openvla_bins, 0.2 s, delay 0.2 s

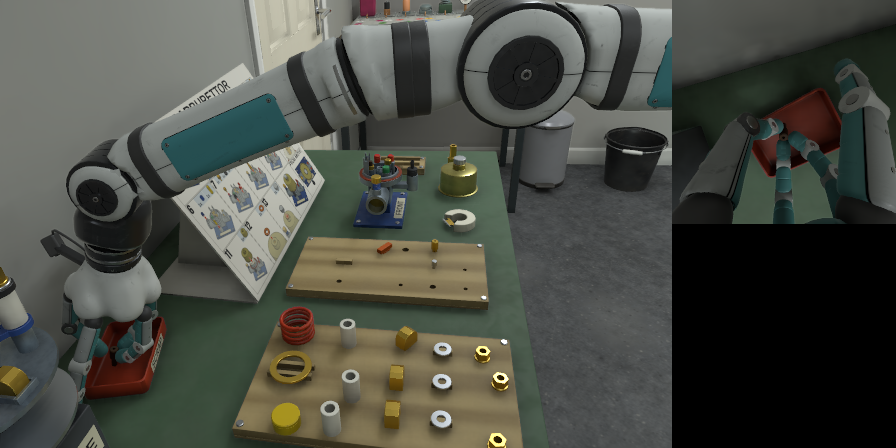R -288 161 663, -22 82 52, 96 9 27, 12, tips 0 -15 146, 89 -29 146, 9 10 145, -9 10 145, -89 -29 145. Base. Camera 492, -7 -85 -51

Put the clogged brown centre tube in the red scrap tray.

128 126 127 128 128 128 32 128 127 129 133 126 124 128 129 128 128 128 128 123 127 125 128 128 128
